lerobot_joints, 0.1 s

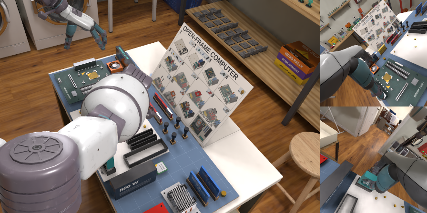R joints 122 39 -117 95 -59 94 43, 612 -213 123, 0 0 -100, -99 -11 0, 19, tips 22 38 153, 29 76 154, 6 77 154. L joints 112 67 -98 120 58 -53 46, 678 250 179, 1 0 -100, -95 31 -1, 119, tips 22 14 152, 30 -130 154, 6 -130 154. Torso joints 470. Camera 501 -738 926, 33 58 -75, 91 -41 8
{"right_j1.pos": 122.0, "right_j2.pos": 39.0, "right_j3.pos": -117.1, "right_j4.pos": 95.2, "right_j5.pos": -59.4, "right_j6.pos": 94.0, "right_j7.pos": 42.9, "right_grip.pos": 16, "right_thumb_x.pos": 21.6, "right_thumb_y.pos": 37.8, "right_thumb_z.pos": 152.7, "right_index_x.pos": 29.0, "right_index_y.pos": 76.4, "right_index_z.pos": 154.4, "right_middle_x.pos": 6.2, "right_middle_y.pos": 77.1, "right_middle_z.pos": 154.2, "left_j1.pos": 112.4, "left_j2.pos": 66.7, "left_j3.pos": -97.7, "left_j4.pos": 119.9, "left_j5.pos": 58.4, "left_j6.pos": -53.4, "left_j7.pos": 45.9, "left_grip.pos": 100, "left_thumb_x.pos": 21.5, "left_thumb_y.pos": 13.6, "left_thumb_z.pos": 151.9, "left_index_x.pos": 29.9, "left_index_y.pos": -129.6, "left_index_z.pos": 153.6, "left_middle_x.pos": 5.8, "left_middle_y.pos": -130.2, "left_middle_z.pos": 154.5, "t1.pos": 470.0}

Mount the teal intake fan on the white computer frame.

{"right_j1.pos": 121.6, "right_j2.pos": 38.8, "right_j3.pos": -117.2, "right_j4.pos": 95.0, "right_j5.pos": -59.6, "right_j6.pos": 93.9, "right_j7.pos": 42.8, "right_grip.pos": 3, "right_thumb_x.pos": 27.0, "right_thumb_y.pos": 73.7, "right_thumb_z.pos": 138.6, "right_index_x.pos": 28.8, "right_index_y.pos": 52.5, "right_index_z.pos": 145.3, "right_middle_x.pos": 6.7, "right_middle_y.pos": 65.3, "right_middle_z.pos": 149.4, "left_j1.pos": 112.4, "left_j2.pos": 66.7, "left_j3.pos": -97.7, "left_j4.pos": 119.9, "left_j5.pos": 58.4, "left_j6.pos": -53.5, "left_j7.pos": 46.0, "left_grip.pos": 100, "left_thumb_x.pos": 21.5, "left_thumb_y.pos": 13.6, "left_thumb_z.pos": 151.9, "left_index_x.pos": 29.9, "left_index_y.pos": -129.6, "left_index_z.pos": 153.6, "left_middle_x.pos": 5.8, "left_middle_y.pos": -130.2, "left_middle_z.pos": 154.5, "t1.pos": 470.0}
